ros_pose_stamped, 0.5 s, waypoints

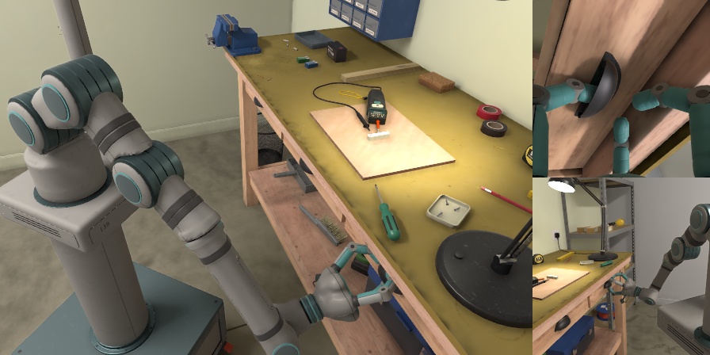R 749 165 76, 67 67 31, -22 -22 95, 39, tips 0 -37 165, 23 13 158, -22 12 158. Camera 746 -470 765, -34 72 -61, 90 43 0
pose: {position: {x: 0.7489, y: 0.1645, z: 0.0762}, orientation: {x: 0.225, y: 0.544, z: 0.747, w: 0.309}}
gripper: {position: 0.0392}
thumb: {thumb_x: 0.0000, thumb_y: -0.0369, thumb_z: 0.1652}
index: {index_x: 0.0228, index_y: 0.0131, index_z: 0.1579}
middle: {middle_x: -0.0217, middle_y: 0.0124, middle_z: 0.1577}

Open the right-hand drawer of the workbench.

pose: {position: {x: 0.6948, y: 0.1106, z: 0.0755}, orientation: {x: 0.225, y: 0.543, z: 0.748, w: 0.309}}
gripper: {position: 0.0429}
thumb: {thumb_x: 0.0000, thumb_y: -0.0290, thumb_z: 0.1575}
index: {index_x: 0.0280, index_y: 0.0158, index_z: 0.1610}
middle: {middle_x: -0.0282, middle_y: 0.0162, middle_z: 0.1612}
